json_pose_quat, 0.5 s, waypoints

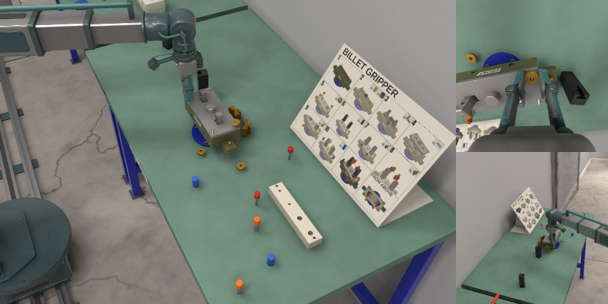R 680 -279 109, 0 0 -100, 19 98 0, 23. Base. Camera 273 -1321 1027, 32 61 -73, 89 -46 0
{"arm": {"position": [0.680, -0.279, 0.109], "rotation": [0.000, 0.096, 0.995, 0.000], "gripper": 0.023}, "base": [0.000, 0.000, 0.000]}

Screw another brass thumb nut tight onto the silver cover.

{"arm": {"position": [0.679, -0.279, 0.110], "rotation": [0.000, -0.263, 0.965, 0.000], "gripper": 0.038}, "base": [0.000, 0.001, 0.000]}
